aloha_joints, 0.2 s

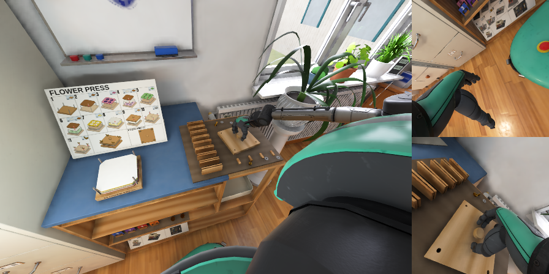R joints 31 87 -58 97 57 -27 38, 446 -492 842, -1 -2 -100, 99 -14 -1, 45, tips 15 17 125, 24 77 126, 6 76 125, -10 40 66, -22 39 59. L joints -15 39 -54 57 -44 -21 100, 50 374 457, -34 19 -92, -94 -2 34, 96, tips 15 12 123, 21 -106 124, 4 -106 125, -13 -107 122, -28 -104 102. Torso joints 311. Base. Head -33 43. Camera 96 -45 1369, 58 -40 -71, -54 -84 3
[-0.266, 0.680, -0.939, 0.999, -0.761, -0.364, 1.740, 1.00, 0.015, 0.012, 0.123, 0.021, -0.106, 0.124, 0.004, -0.106, 0.125, -0.013, -0.107, 0.122, -0.028, -0.104, 0.102, 0.543, 1.522, -1.019, 1.687, 0.994, -0.477, 0.667, 0.47, 0.015, 0.017, 0.125, 0.024, 0.077, 0.126, 0.006, 0.076, 0.125, -0.010, 0.040, 0.066, -0.022, 0.039, 0.059, 0.311, 0.000, 0.000, 0.000, -0.571, 0.746]

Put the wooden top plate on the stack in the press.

[-0.266, 0.680, -0.939, 0.999, -0.761, -0.364, 1.740, 1.00, 0.015, 0.012, 0.123, 0.021, -0.106, 0.124, 0.004, -0.106, 0.125, -0.013, -0.107, 0.122, -0.028, -0.104, 0.102, 0.543, 1.523, -1.019, 1.688, 0.993, -0.477, 0.667, 0.35, 0.015, 0.023, 0.125, 0.024, 0.070, 0.126, 0.006, 0.071, 0.125, -0.010, 0.040, 0.066, -0.021, 0.039, 0.059, 0.311, 0.000, 0.000, 0.000, -0.571, 0.746]
